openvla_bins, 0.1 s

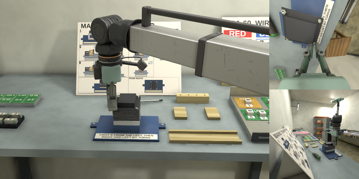R -67 46 877, 2 91 41, 20 40 -90, 8. Base. Camera 505, -2 -91 -41

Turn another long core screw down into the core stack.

128 129 127 128 96 113 60 128 128 128
